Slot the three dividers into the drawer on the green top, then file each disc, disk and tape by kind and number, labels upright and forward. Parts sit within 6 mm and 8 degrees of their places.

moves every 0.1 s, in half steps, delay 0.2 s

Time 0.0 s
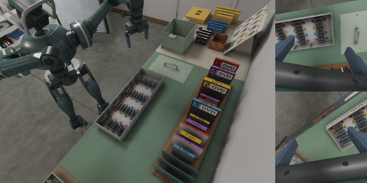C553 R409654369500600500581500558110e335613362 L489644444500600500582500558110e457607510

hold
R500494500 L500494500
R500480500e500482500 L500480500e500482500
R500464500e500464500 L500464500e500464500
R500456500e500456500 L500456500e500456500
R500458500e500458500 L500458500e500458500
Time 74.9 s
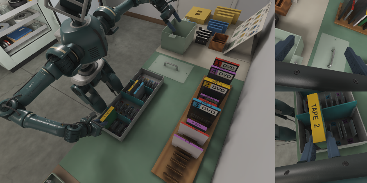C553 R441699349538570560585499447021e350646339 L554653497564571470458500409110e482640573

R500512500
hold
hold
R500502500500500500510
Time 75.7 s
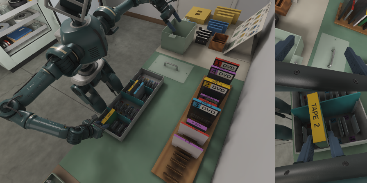C553 R441705349538570560585499447031e351646338 L554653497564571470458500409110e482640573

R487476481
R487454471500502500500
R494432466500508500500
R519420475500514500500
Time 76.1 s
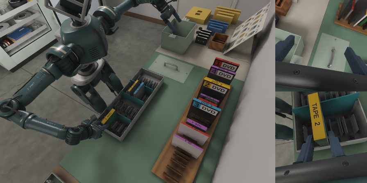C553 R440702347539570560585499447031e350646339 L554653497564571470458500409110e482640573

R550420491500524500500
R575430503500530500500
R586444507500534500500
R588460507500536500500
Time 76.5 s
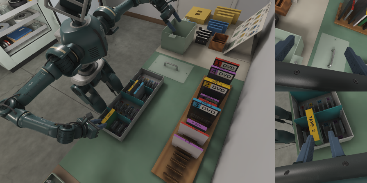C553 R444686342545570555578499437031e349646339 L554653497564571470458500409110e482640573

R588474507500536500500
R586488507500536500500
R588500507500536498500
R588508506500538498500
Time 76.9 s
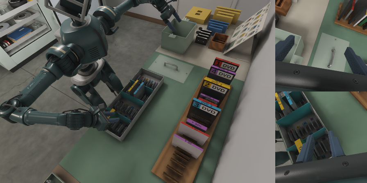C553 R463676344557571541559500419031e358642335 L554653497564571470458500409110e482640573

R586514505500538500500
R584518505500536500500e574476483
R584520505500536500500e578468485
R585518503500538500500e589474489
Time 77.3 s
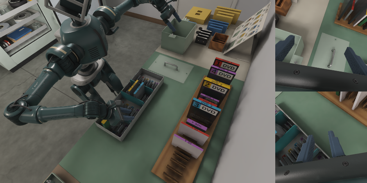C553 R485678346567571522531500405031e375637329 L554653497564571470458500409110e482640573

R585518503498538500500e590480494
R584518505498536500500e597480501
R582518504500536500500e598488507
R585518503500538500500e607490517
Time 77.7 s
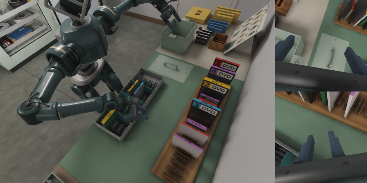C553 R504681348571570503504500400031e396631328 L554653497564571470458500409110e482640573

R583518502498538500500
R582518504498538500500
R581518504498538500500
R579518502498536500500
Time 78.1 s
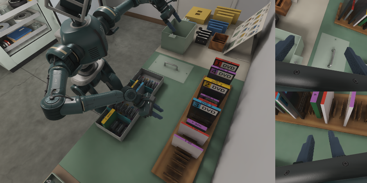C553 R520684349569570486479500402031e413630332 L554653497564571470458500409110e482640573

R575518503500534500500
R560516503500528500500
R542510501498520500500
R524506500498512500500
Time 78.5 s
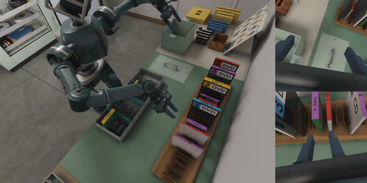C553 R538688351563570468454501411031e435633342 L554653497564571470458500409110e482640573

hold
R500500498500502500500
hold
hold
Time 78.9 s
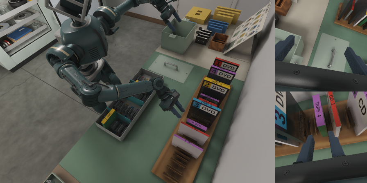C553 R544689352560570461445501416031e442635348 L554653497564571470458500409110e482640573

hold
R510512492
R521526485e516512513
R527536483e519516518
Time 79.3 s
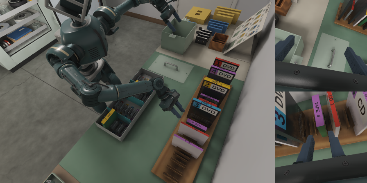C553 R544690351560570461445501417031e442635348 L554653497564571470458500409110e482640573

R530536481
R528534481
R525532482
R523528486
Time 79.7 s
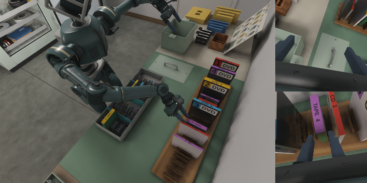C553 R550697347559570461445500417031e446639352 L554653497564571470458500409110e482640573

R518522489
R509512494
hold
hold
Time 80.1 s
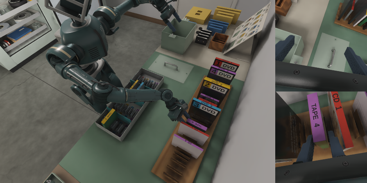C553 R555703344559570461445500417031e450644356 L554653497564571470458500409110e482640573

R500500500498500500469
hold
hold
hold
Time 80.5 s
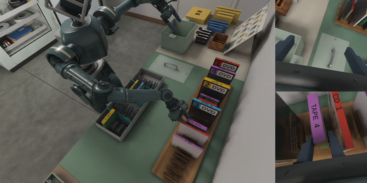C553 R555703344560570461445500417026e450644356 L554653497564571470458500409110e482640573

hold
hold
R495480503
R486458508500498500500
R472434521500492500500
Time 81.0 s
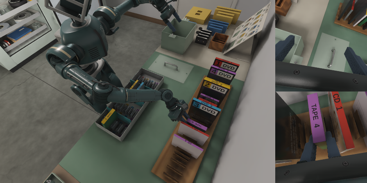C553 R555703344560570461445500417021e450644356 L554653497564571470458500409110e482640573

R454428532500486500500
R438436540500478500500
R428450540500470500500e423460444
R426468526500466500500e422470450
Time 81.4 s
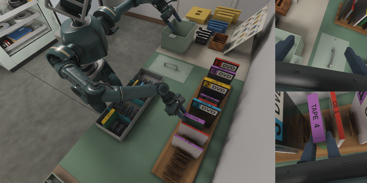C553 R549691348562570464450500414021e444636349 L554653497564571470458500409110e482640573

R427480511500464500500
R429492500502464500500
R431496490500464500500
R431498486500464500500
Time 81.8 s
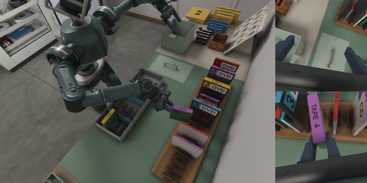C553 R531683354569570482476500403021e422630335 L554653497564571470458500409110e482640573

R429500485500464498500
R429500485500464498500
R430500484500464500500
R431498486500464500500
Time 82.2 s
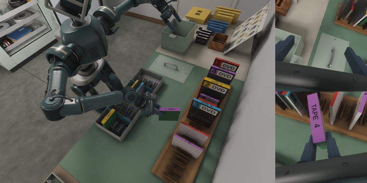C553 R517683351571570500499500400021e407631330 L554653497564571470458500409110e482640573

R431498486500464500500
R429500485500466500500
R427500485500464498500
R429500485500464498500
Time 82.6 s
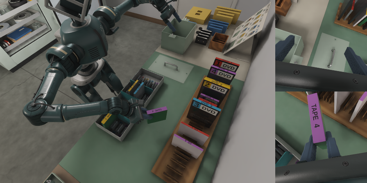C553 R500683347567571521530500405021e386636328 L554653497564571470458500409110e482640573

R428500483500464500500
R427498485500464500500
R427498485500464498500
R426500485500464498500
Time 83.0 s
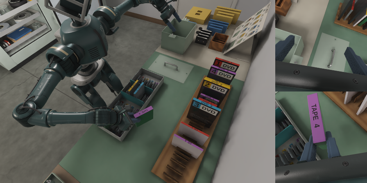C553 R486683344561570537552500414021e378639329 L554653497564571470458500409110e482640573

R426502483500464500500
R430500484500466502500
R435498487502470500500
R451500489502478500500
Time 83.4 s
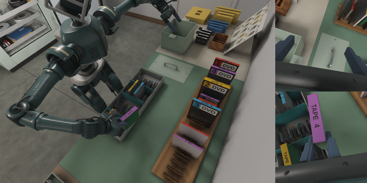C553 R470683340549570552573499432021e370640330 L554653497564571470458500409110e482640573

R467500492500484500500
R484500497
hold
hold
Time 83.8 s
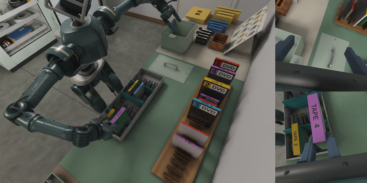C553 R459683338539570560584499446021e367641331 L554653497564571470458500409110e482640573

R500510498502500500500
R500518498
R500518500
R500516502
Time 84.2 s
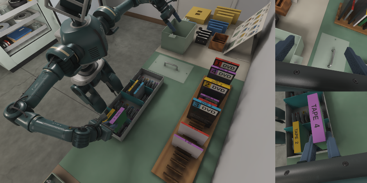C553 R458684338538570560584500447021e367641331 L554653497564571470458500409110e482640573

R501518504
R503520505
R502522502
R500522502
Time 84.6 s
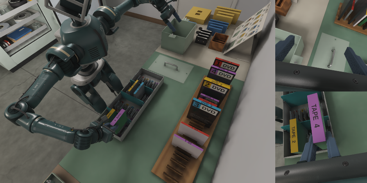C553 R458688338538570560584500446021e367641331 L554653497564571470458500409110e482640573

R500526500
R498530498
R498530498
R500530500
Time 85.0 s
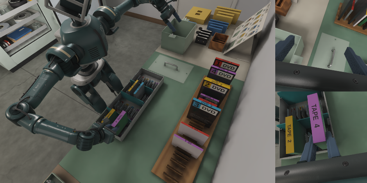C553 R459694338538570560584500446021e368642331 L554653497564571470458500409110e482640573

R500534500
R500534500
R500524500
R498512500
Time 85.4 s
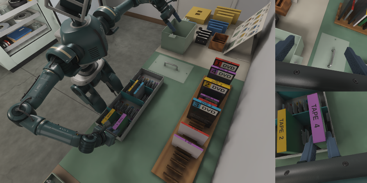C553 R459701338538570560584500446021e370643330 L554653497564571470458500409110e482640573

R498504500
hold
hold
R500502500500500500510
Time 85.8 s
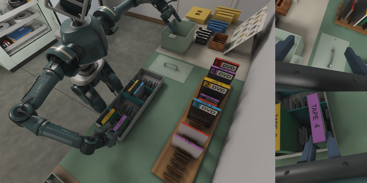C553 R459704338539570560584500446021e370643330 L554653497564571470458500409110e482640573

hold
hold
hold
R495492495
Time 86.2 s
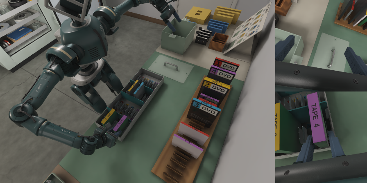C553 R459705338539570560584499446031e370643330 L554653497564571470458500409110e482640573

R487478481
R483462469500504500500
R483444460500510500500
R490442464500520500500
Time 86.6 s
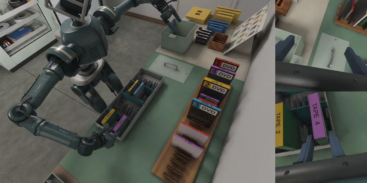C553 R457701335539570560584500446031e369643330 L554653497564571470458500409110e482640573

R504452476500528500500
R515462486500532500500
R518464489500536500500
R516464489500536500500
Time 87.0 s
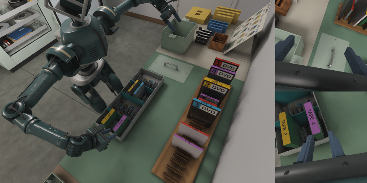C553 R456690329548570553574500433031e363642332 L554653497564571470458500409110e482640573

R516464489500534500500
R516464489500534500500
R517464487500536500500e482506509
R515464486500534500500e486508508 Le502504498
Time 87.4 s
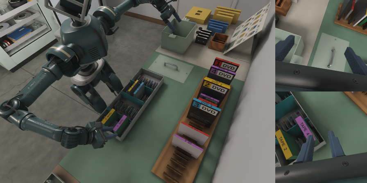C553 R460682326561570538553500415031e358641335 L554653497564571470458500409110e482640573

R515464486500534500500
R514464488500536500500
R514466488500536500500
R513466486500534500500
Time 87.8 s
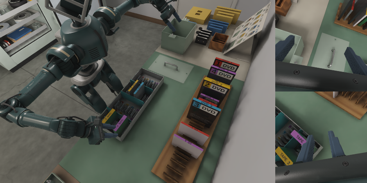C553 R463674323568570520529500404031e355642336 L554652497564571470458500409110e482640573

R513464486500534500500
R512464488500536500500
R512466488500536500500
R512464488500534500500
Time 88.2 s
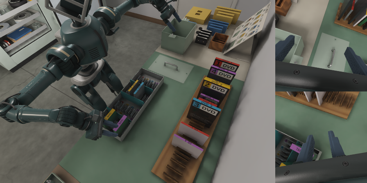C553 R466666320571570501502500400031e355642336 L554653497564571470458500409110e482640573

R512464488502534500500
R511464486500534500500
R508468487500532500500
R508474491500528500500
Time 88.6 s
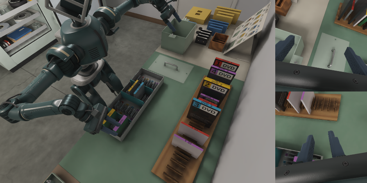C553 R469658318569570483476500403031e358641334 L554653497564571470458500409110e482640573

R505482493500520500500e516488493
R503490496500510500500
R500496498500504500500
hold
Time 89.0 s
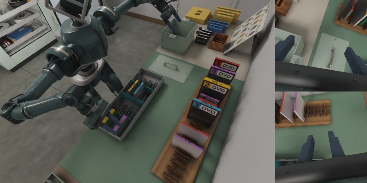C553 R470653316565570470458500409031e363639332 L554652497564571470458500409110e482640573

hold
hold
B500499495
B502495481
B504491463
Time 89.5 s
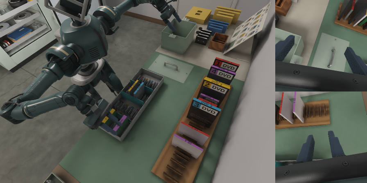C553 R470653316564570470457500410031e364639332 L554653497564571470458500409110e482639573

B505489452
B505489452
B504492463
B502496481
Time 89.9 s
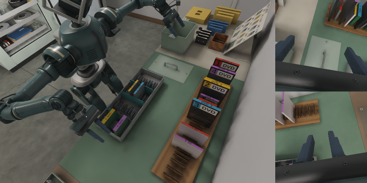C553 R455653306561570464449500414031e351639333 L557653479561571464449500414110e492639562

hold
hold
hold
hold
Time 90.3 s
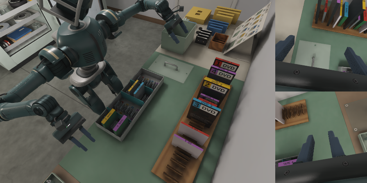C553 R444653300559570460443500418031e342639335 L558653465558571460443500418110e499639552

L502508480500500500460
L503520458500500500460
L506532432500500500460
L505538414500498500460
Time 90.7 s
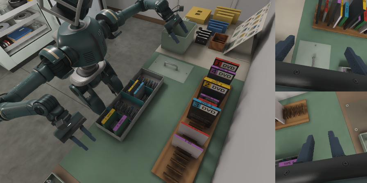C553 R444653301558570460443500418031e342639335 L558653464558571460443500418106e500640552

L507542406500498500460
L507544404500500500460
L507544406500500500460
L505542405498498498500
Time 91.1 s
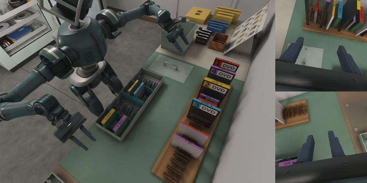C553 R444653300558570459443500418031e342639335 L560661447558571460444500417070e511643538

L505542405e529514418
L507542406
L509540404
L507544404
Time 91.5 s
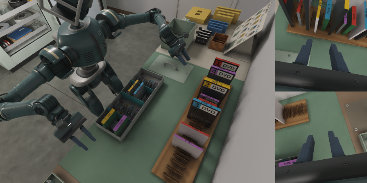C553 R444653301558570459443500418031e342639335 L561671425559571460445499417034e519647520

L507542406500498500500
L507542406
L506540410
L506536420
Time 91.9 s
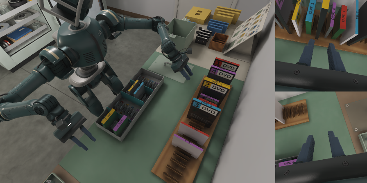C553 R444653301558570459443500418031e342639334 L564681404559571461445499416030e522651499

L505526440
L503516460
L503508480
L501502494498500500500
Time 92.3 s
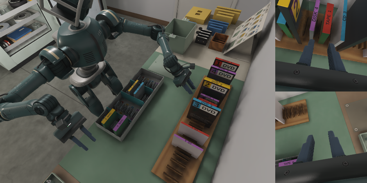C553 R444653300558570460443500418031e342639334 L565689386559571461445499416030e520655480

hold
hold
hold
hold
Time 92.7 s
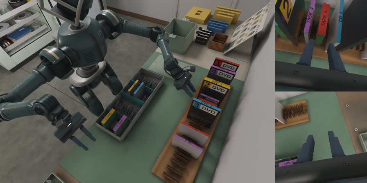C553 R444653301558570460443500418031e342639334 L565690384559571461445499416030e520655479

L511512494
L521526487
L525536482
L528536481
L528534481
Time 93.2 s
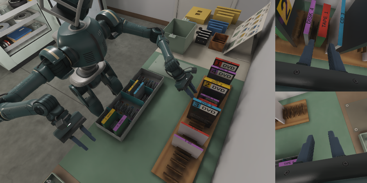C553 R444653301558570460443500418031e342639334 L568692383559571461446499416030e519656477

L525532482
L523528484
L519522487
L509512494
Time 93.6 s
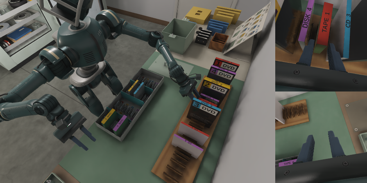C553 R444653300558570460443500418031e342639334 L574700379559571461446499416030e516659471

hold
hold
L500498500500500498470
hold
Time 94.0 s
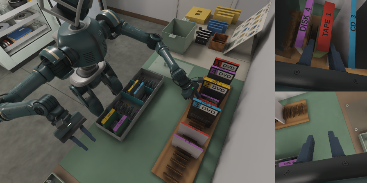C553 R444653300558570460443500418031e342639334 L577703377559571461446499416030e515660467

L500500500
hold
hold
hold
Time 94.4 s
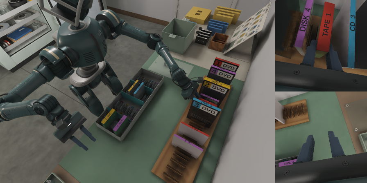C553 R444653301558570460443500418031e342639334 L577703377559570461446499416021e515660467

L495478503
L486456510
L465438524
L442438539
L428446550
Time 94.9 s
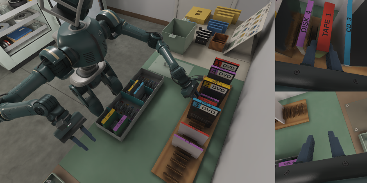C553 R445653300558570460443500418031e342639334 L575699378559571461446499416021e516658469

L419460555e517488564
L413468554e514484561
L410470547500504502500e509488550
L405472530500516502500
